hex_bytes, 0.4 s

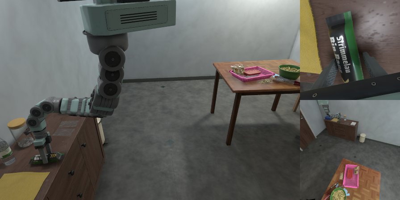R -652 831 810, 3 98 -18, -15 18 97, 62. Base. Camera 1659, -2 50 87, 100 5 0

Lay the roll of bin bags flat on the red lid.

8027FB8265FC8058026FC800800800
